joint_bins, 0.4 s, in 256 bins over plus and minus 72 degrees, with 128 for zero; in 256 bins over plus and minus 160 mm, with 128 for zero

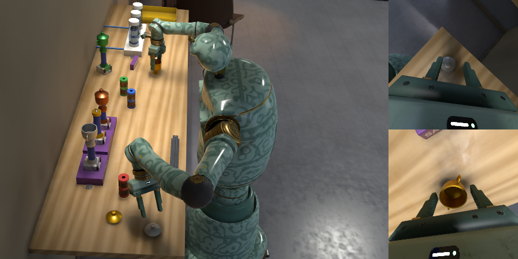R joints 112 96 -105 87 -121 101 -21, 379 -627 55, 1 1 -100, -33 -94 -1, 78. L joints 143 74 -136 134 142 -138 48, 329 411 115, -25 44 -86, 87 50 1, 50. Torso joints 226. Base. Camera 289 1364 1259, -6 -77 -63, -100 0 9

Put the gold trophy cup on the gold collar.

128 128 128 128 128 128 128 106 128 128 128 128 128 128 128 115 128 128 128 128
